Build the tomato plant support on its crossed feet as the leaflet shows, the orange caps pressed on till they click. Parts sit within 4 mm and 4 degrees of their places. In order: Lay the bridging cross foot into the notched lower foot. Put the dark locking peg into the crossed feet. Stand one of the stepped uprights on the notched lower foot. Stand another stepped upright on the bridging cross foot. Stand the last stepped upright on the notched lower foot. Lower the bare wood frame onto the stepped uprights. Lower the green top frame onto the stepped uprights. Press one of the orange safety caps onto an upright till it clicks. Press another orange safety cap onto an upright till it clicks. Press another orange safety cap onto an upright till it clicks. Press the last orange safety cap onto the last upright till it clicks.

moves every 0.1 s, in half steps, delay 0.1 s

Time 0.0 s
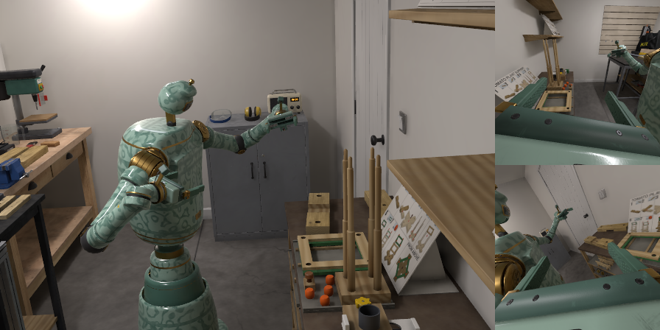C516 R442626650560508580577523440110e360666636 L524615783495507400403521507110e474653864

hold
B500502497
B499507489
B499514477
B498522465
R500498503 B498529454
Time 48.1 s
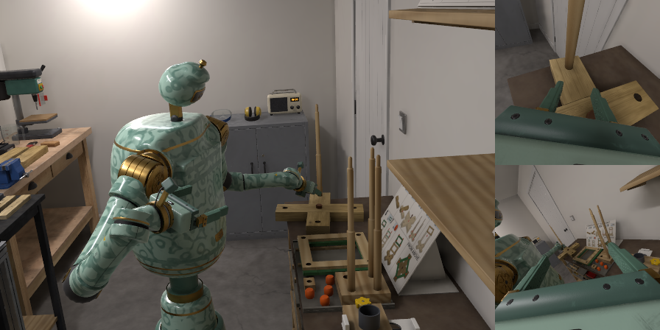C516 R469598532565508576573523436110e390642522 L558693785554556563575500434052e456658740

L505486388500530500500e463506490
L508490385500532500500e471502494
L511490386499534498500e476500495
L512494385499534498500
L512498385500534500500
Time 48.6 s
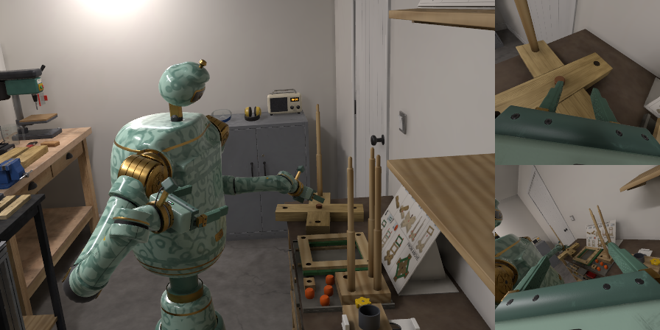C516 R469598532565508576573523436110e390642522 L560691755570555545554500416052e449659738

L514502383500536500500
L517506384500536500500
L519510384499536498500
L521510383497536500500e522506496
L521510383498536501500e527508493
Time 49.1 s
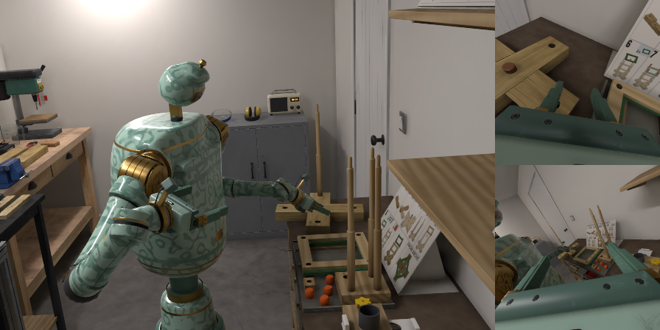C516 R469598532565508576573524436110e390642522 L563692728580555524528501404052e450659738

L519508384500536500500
L518508385499534498500
L517506384499534498500
L515506382500536500500
L514504383498536501500e548508487
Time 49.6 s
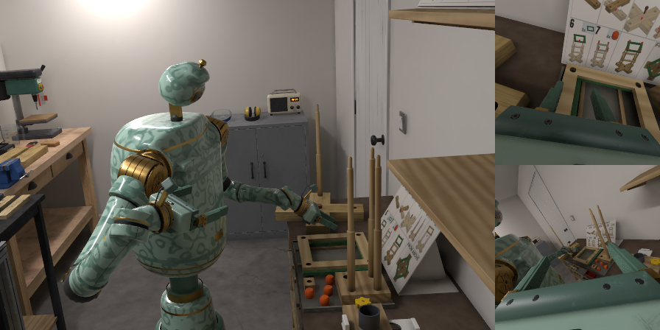C516 R469598532565508576573524436110e390642522 L568695694583555496495501400052e461661735

L514504383498536501500e550508481
L514504383500534500500
L514504383500534500500
L512504385498536501500
L512504385498538501500
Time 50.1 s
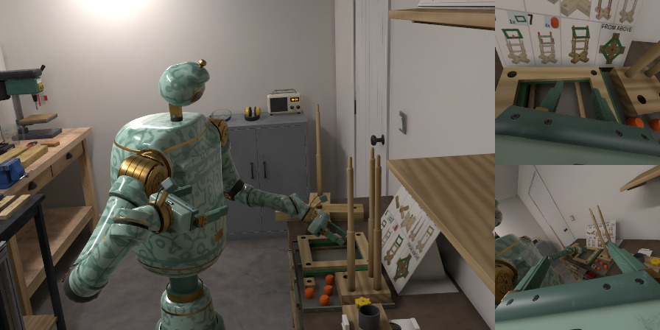C516 R469598532565508576573524436110e390642522 L572696667579555473468500405052e472663730

L513504386500536500500e565496467
L512504387500536500500e565496460
L509504394500534500500
L508504420500526500500
L505502446498518501500
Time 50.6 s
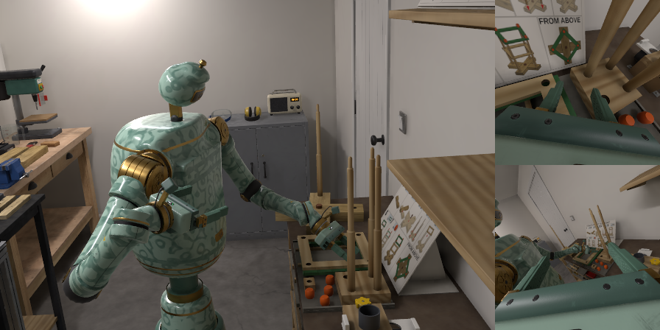C516 R469599532565508576573524436110e390642522 L575697638567555451441501419052e489662721

L503500473
L501498492500504500500
hold
hold
hold
L517508485
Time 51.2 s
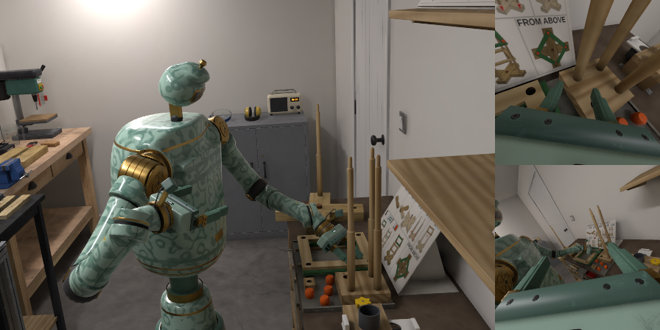C516 R469598532565508576573524436110e390642522 L576697633564555447436500423052e495660718

L533514471
L545516460
L545516460
L538512467e525496452
L526506478
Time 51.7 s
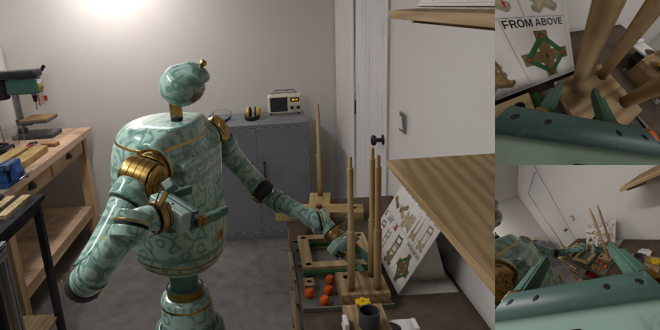C516 R469599532565508576573524436110e390642522 L585701625564555447436500423052e502659706

L515502489
hold
L498500501
L497498500500500500460
L498500501500500500460
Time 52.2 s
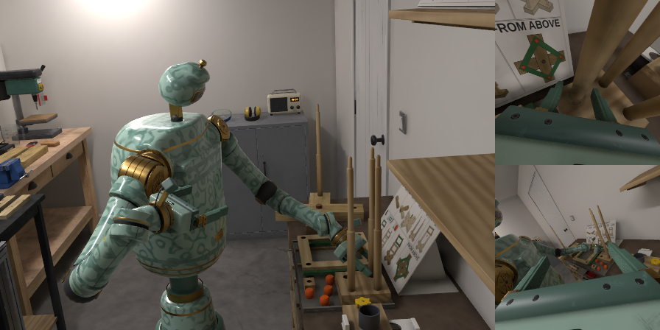C516 R469598532565508576573524436110e390642522 L588702623564555447436500423052e504659703

L500500500500500500465
hold
L498496501
L498476501
L501450502
L501430502
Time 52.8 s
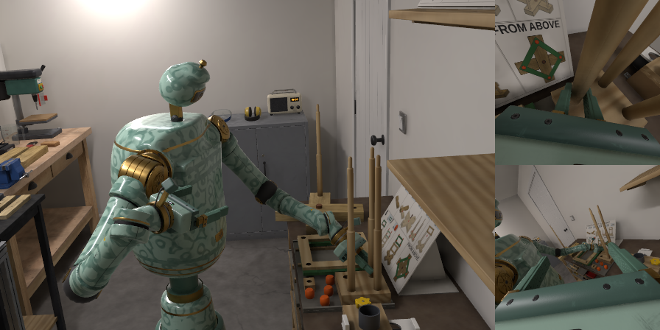C516 R470599532565508576573524436110e390642522 L588700623564556447436500423022e504659704

L501426509500498500500
L505434541500490500500e496494532
L509448577500482500500e483498547
L511464603499476498500e475498558
L512474615499474498500e472496560
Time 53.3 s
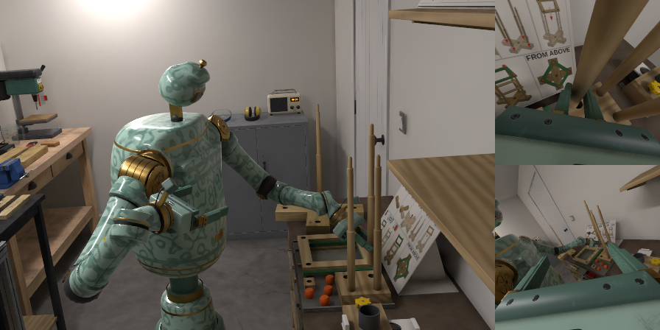C516 R469599532565508576573524436110e390642522 L589683631567556451442500419022e504656712

L513484617500474500500e471494558
L513488617500472500500e471492556
L515490618500472500500e471490551
L513492619502472499500e472488550
L513494619503472500500e473486547
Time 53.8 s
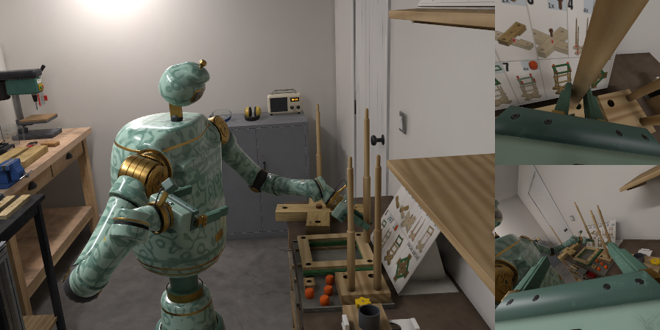C516 R469598532565508576573524436110e390642522 L592678661577555468462499407022e497654728

L512494618501472502500e475486543
L512494618500472500500e475484541
L510496619502472499500e476484538
L510502619502472499500e475486531
L510508619501470502500e478490524
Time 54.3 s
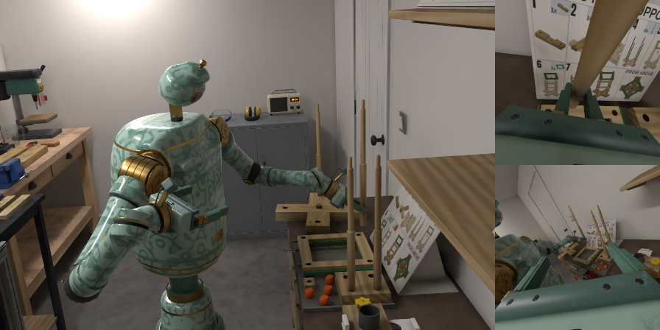C516 R469598532565508576573524436110e390642522 L595677692582555488486500401022e490650740

L512514618501470502500
L512516618502470499500
L512514618502470499500
L511514616500470500500e494498505
L511514616500470500500e497502500
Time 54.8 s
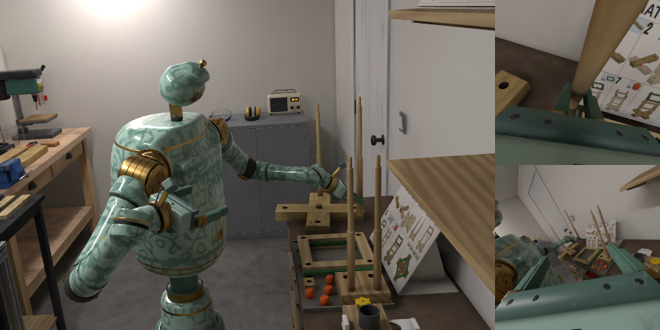C516 R469598532565508576573524436110e390642522 L598680723583555510513500401022e485647745

L509518617503470500500
L508518616503470500500
L509518615500470500500
L509520610500470500500
L508520603503472500500
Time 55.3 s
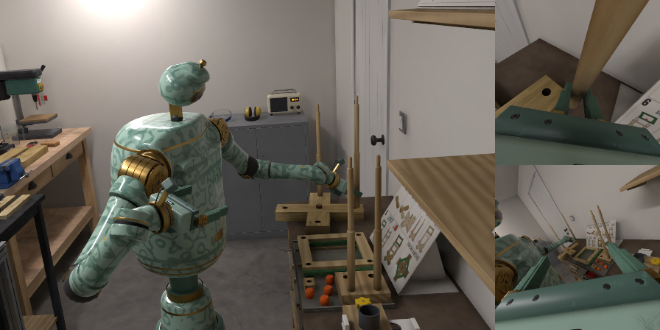C516 R469598532565508576573524436110e390642522 L600684754577555532539500408022e487646746

L506520580503480500500
L503516552500486500500
L501510524
L500504507
hold
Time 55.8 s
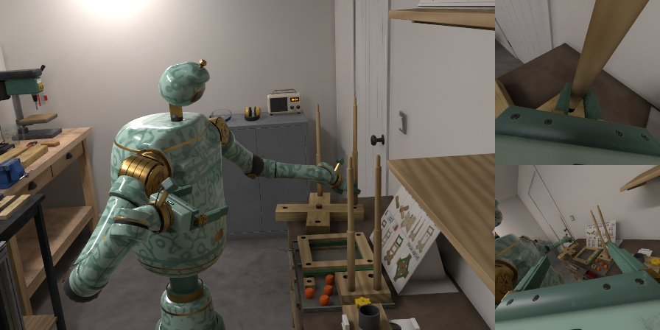C516 R469598532565508576573524436110e390642522 L602689773570556544554500416022e492645744

hold
hold
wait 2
Le498508494
hold
L499500498
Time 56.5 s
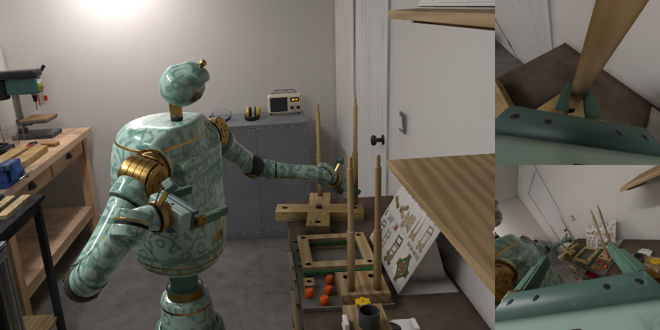C516 R469598532565508576573524436110e390642522 L602689773570556544553500415022e492645743

hold
hold
L494508499
L490516500502500499500
L492520499
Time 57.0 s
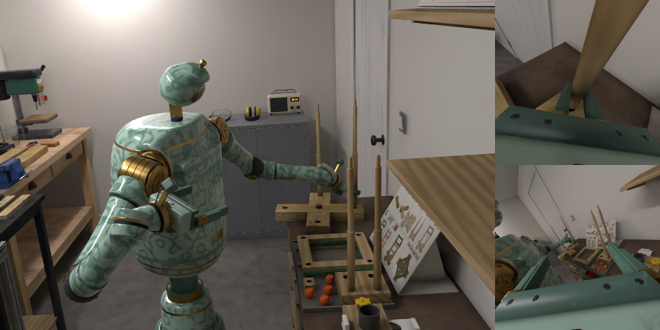C516 R469598532565508576573524436110e390642522 L601690772570556544553500415022e492646742

L496518498
L499516498
L500512500
L500506500
L500502500
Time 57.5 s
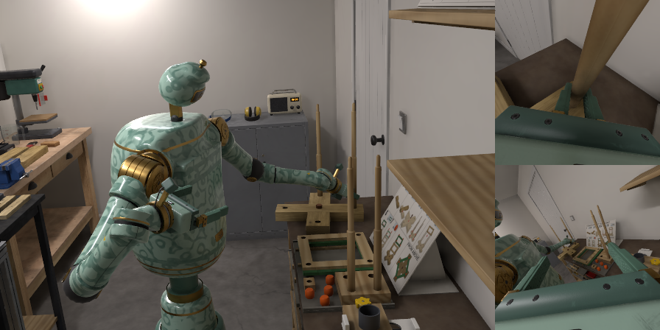C516 R469598532565508576573524436110e390642522 L600695772571555545553500416022e491648741

hold
hold
hold
L498514501
L498530501
L499538498
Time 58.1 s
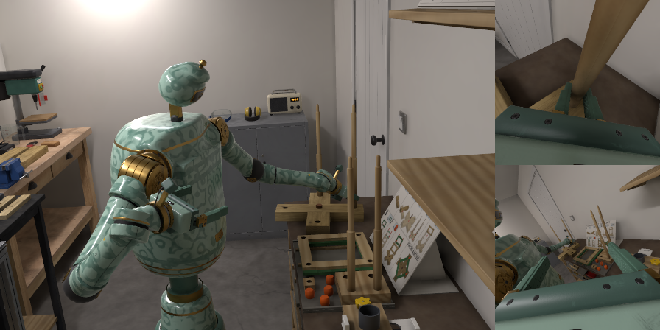C516 R469598532565508576573524436110e390642522 L600697772571555545553500416022e492648740

L499534498500500500530
L499518498
L497506500
hold
L496500498
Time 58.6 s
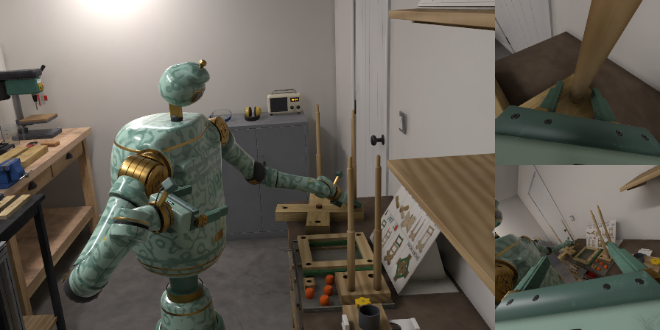C516 R469598532565508576573524436110e390642522 L600702772571555545553500415052e493650737

L478496487
L456490473
L441480467500498500500
L438472459500500500500
L445472439500508500500e432512512
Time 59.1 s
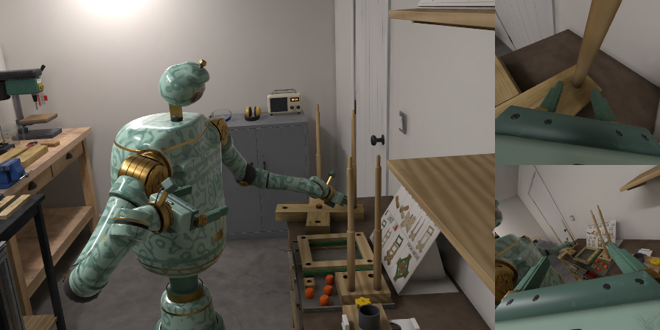C516 R469598532565508576573524436110e390642522 L591700766570555545554500416052e484652741

L454476417500516500500
L464482400500524500500
L473490388500528500500
L481494385498530501500
L482498384498532501500e485506496
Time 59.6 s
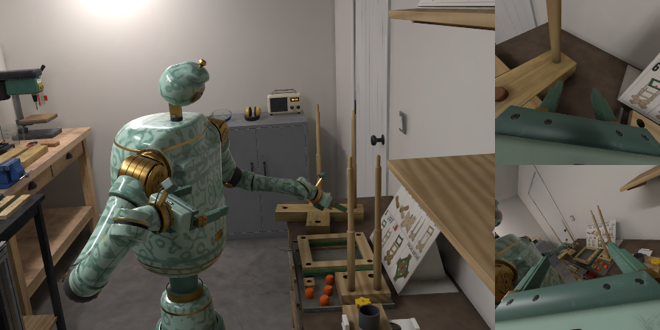C516 R469598532565508576573524436110e390642522 L580695739578555529535501406052e469654743

L483498381500534500500e490508493
L483498381500534500500e495508494
L483498381498532501500
L484500380498532501500
L484500380500534500500
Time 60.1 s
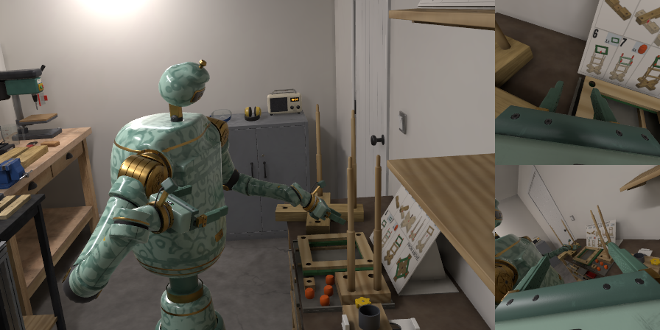C516 R469598532565508576573524436110e390642522 L576695711582556508509501400052e467656741

L484498383500534500500
L481500383498534501500e520508483
L483498381498534501500e523510478
L483500381498534501500e527510476
L481500383498534501500
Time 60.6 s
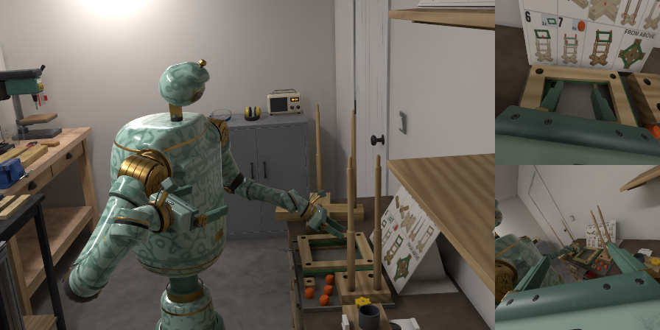C516 R469598532565508576573524436110e390642522 L572695679581557483479501402052e472658737

L479502384498534501500
L478502385500534500500
L475502384500534500500e534512462
L472500384500532503500e535512457
L469500384500532503500e539510454
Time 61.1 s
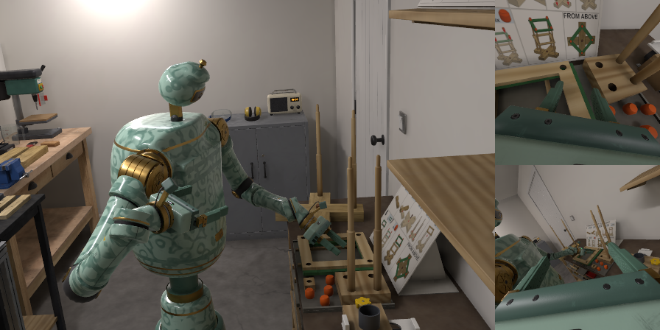C516 R469599532565508576573524436110e390642522 L566696649572557460451501413052e481661729

L469500386501532502500e537506453
L467500390501530502500e536506451
L467500398501528502500e535502452
L475500422500522500500e526502461
L484500447498516501500e518500474
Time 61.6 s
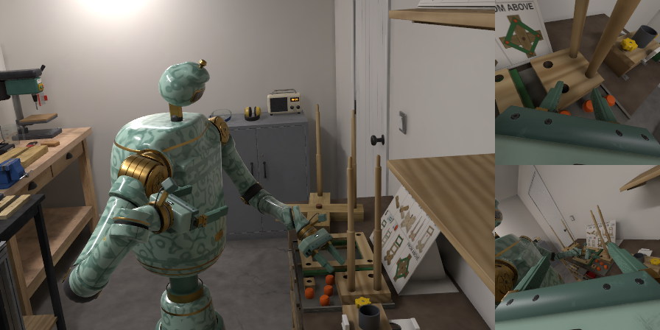C516 R469598532565508576573524436110e390642522 L557696618557558443429501430052e491663713

L490500473
hold
hold
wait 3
L500500503
hold
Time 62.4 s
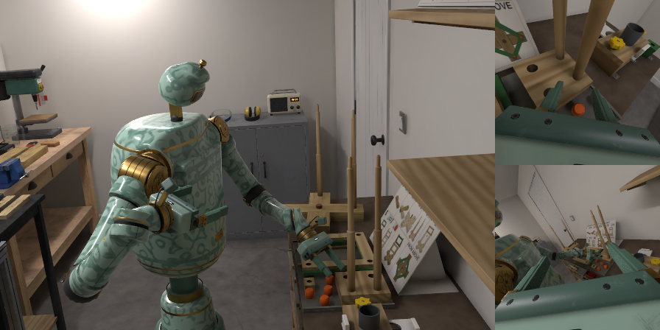C516 R469598532565508576573524436110e390642522 L556697615555559440427500432052e492664712

hold
hold
L515510484500502500500
L532520466
L543524454502502499500
L543524454
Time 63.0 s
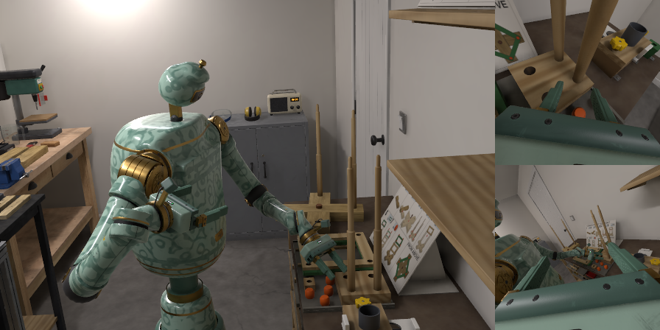C516 R469598533565508576573523436110e390642522 L559699612554559440426500433052e495663708

L533516461
L524508472
L512502486
hold
hold
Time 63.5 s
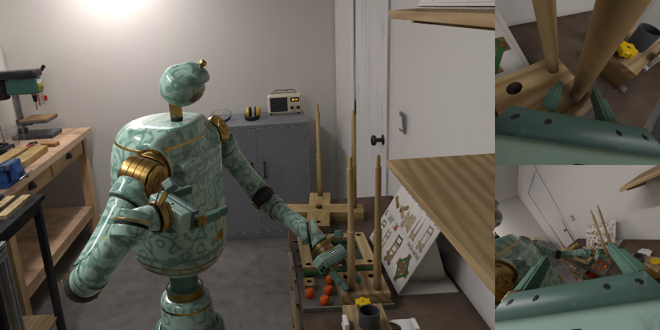C516 R469598532565508576573524436110e390642522 L567703603555559440426500433052e501662697

L501498502500500500460
L501498502500500500460
L500498500500500500460
hold
L498496501
L498474501
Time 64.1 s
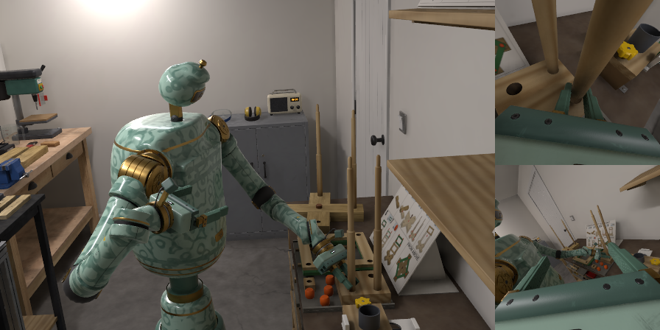C516 R469598532565508576573524436110e390642522 L567703603555559440426500433023e501661697

L500450500e506494508
L501434502e510492507
L500430510500498500500e509492513
L500438544500488500500e494500532
L497452581500476500500
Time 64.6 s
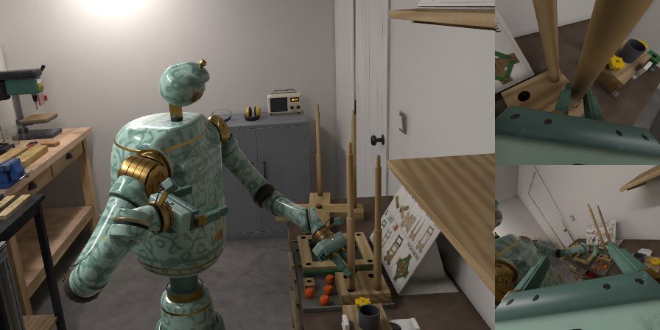C516 R469599532565508576573524436110e390642522 L567690604555559441426501432023e503660700

L498468606500470500500
L497480614500466500500
L497488618500464500500e447512559
L497492618500464500500e444510556
L496494620500464500500e446504555
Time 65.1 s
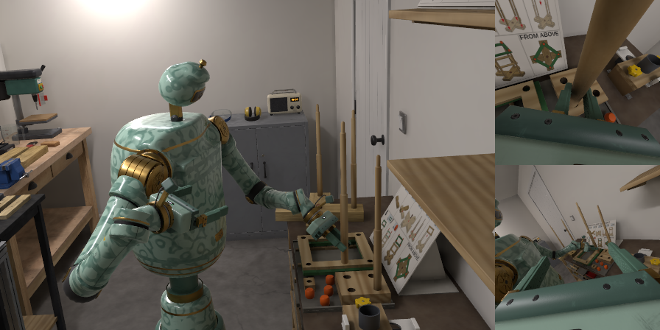C516 R469598532565508576573524436110e390642522 L566682630568559456446500416023e493662715

L495494622500464500500e447498553
L495496622502464499500e449494552
L494496621502464499500e451492548
L494498621502464499500e451490545
L494498621501464502500e452488543
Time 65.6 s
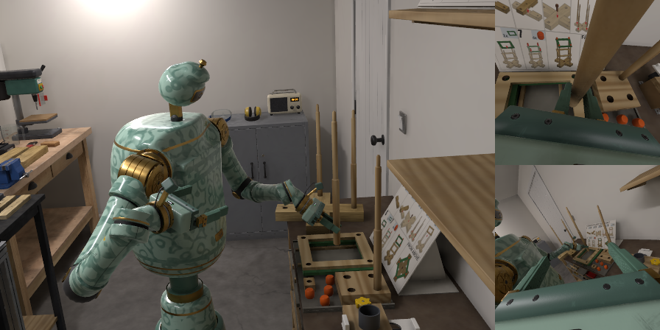C516 R469598532565508576573524436110e390642522 L565680661578559479475500403023e480661729

L494498624501464502500e454486539
L493498622503464500500e453484537
L491498623502464499500e455484533
L490498621502464499500e454484529
L483502622503464500500e453486524
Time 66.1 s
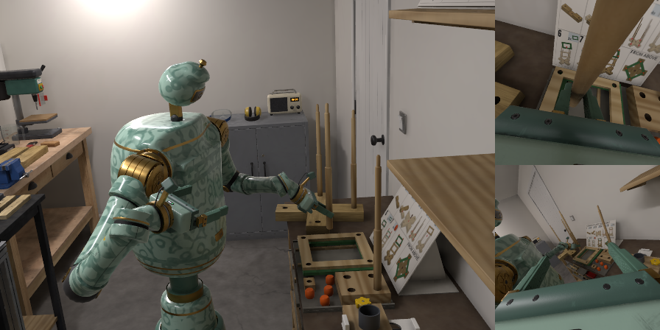C516 R469598532565508576573524436110e390642522 L563679692581559504506500400023e467657740

L477502621501464502500e450486519
L469504620501462502500e446488515
L462506617503462500500e444490509
L458510615503462500500
L455512615500462500500
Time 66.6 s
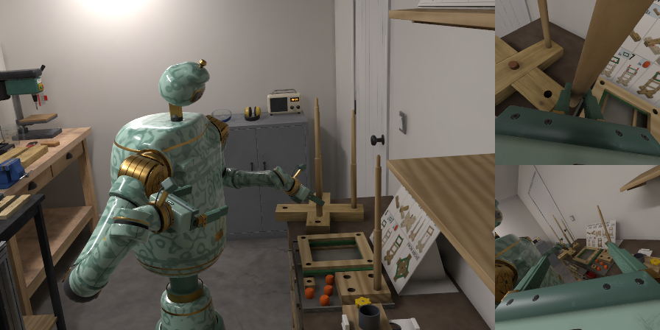C516 R469598532565508576573523436110e390642522 L556679723575559529537500407023e454653746

L452512614500462500500
L448512612503462500500
L445514612503460500500
L444516610501462502500
L443518609501462502500
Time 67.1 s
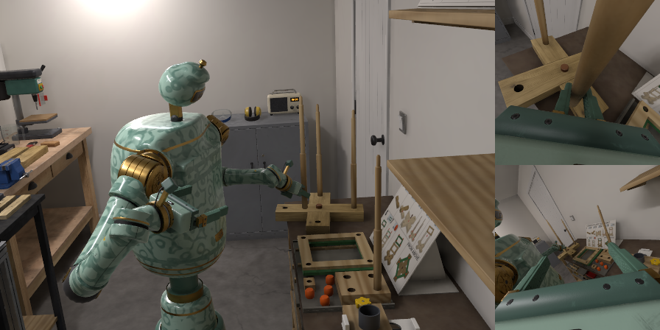C516 R469598532565508576573524436110e390642522 L543682755560559555568499427023e439650745

L445518607503462500500
L445520605503462500500
L446520596500466500500
L457522574500474500500
L469520550501482502500
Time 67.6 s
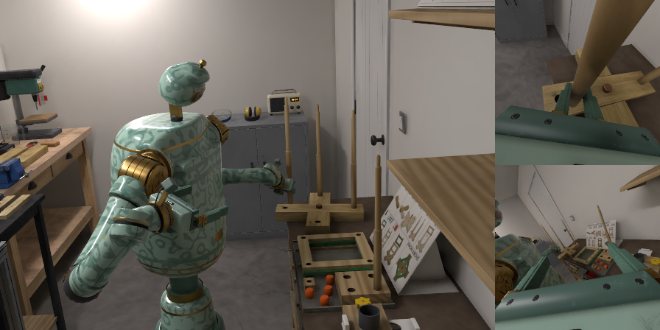C516 R469598532565508576573524436110e390642522 L530686779541559569586500449023e435649744

L483512525501490502500
hold
L498500501
hold
hold
L498510494
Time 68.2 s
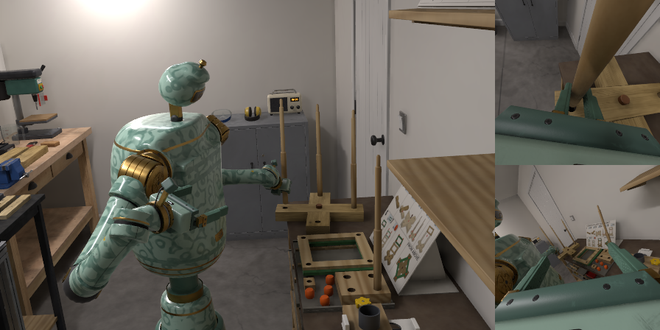C516 R469598532565508576573524436110e390642522 L526689786535559573590500456023e435650743

L496520491
L497522492
L498520497
L499518498
L499514498
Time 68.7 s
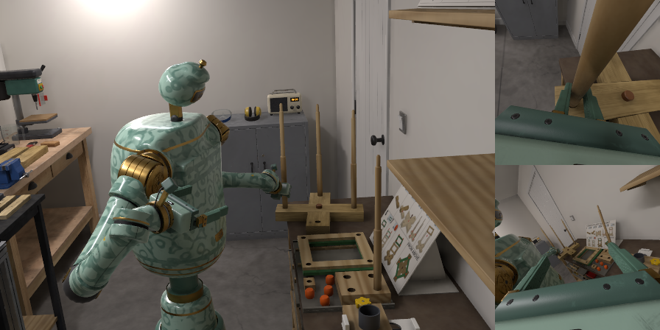C516 R469598532565508576573524436110e390642522 L526694784535559573590500456023e434651742

L500508500
hold
hold
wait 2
L500514500
L500532500
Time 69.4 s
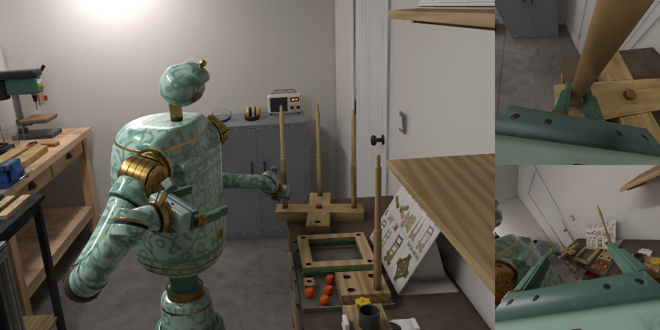C516 R469598532565508576573524436110e390642522 L526696784535559573590500456023e435651742

L500536500
L500532500500500500530
L500518500
hold
L500500500
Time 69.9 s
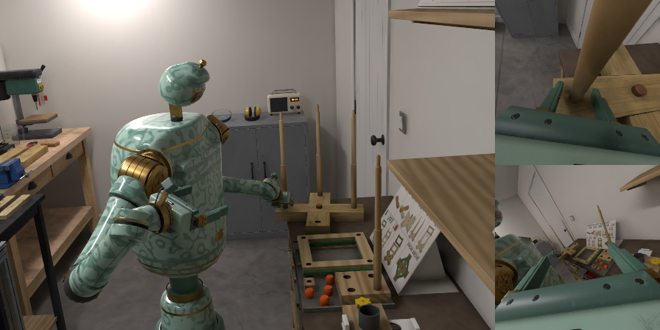C516 R469598532565508576573524436110e390642522 L526703785535559573590500457053e436653741

L498500497
L488496477
L476490453
L470480438
L469472431
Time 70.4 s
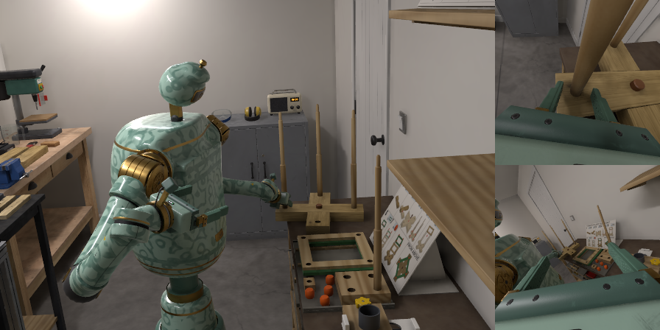C516 R469598533565508576573524436110e390642522 L523702780535559573590500456053e433653738

L483470419502508499500
L499472407502516499500
L516480397500524500500
L528488390500530500500
L537494388500536500500
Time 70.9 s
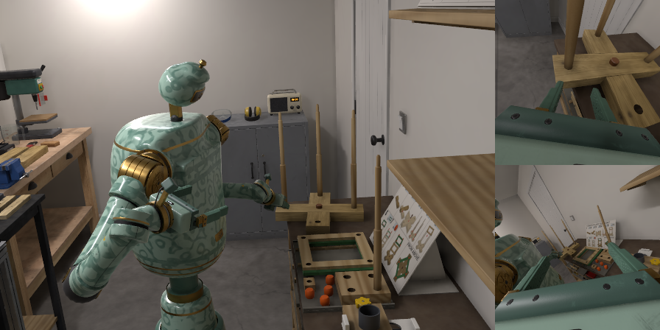C516 R469598532565508576573524436110e390642522 L521696757543559569585500447053e426655731

L543496389499538498500
L546498390499538498500
L546502387500538500500
L548502386500540500500
L549502387500542500500
